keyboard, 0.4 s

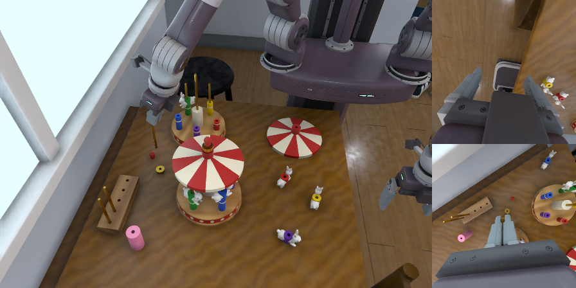R -165 589 646, -31 94 15, 47 1 88, 7. L 469 702 447, 0 100 0, -99 0 16, 94. Base. Camera 829, 0 73 68, 100 0 0

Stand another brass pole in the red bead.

R> d63 f5 w65 e32 x7
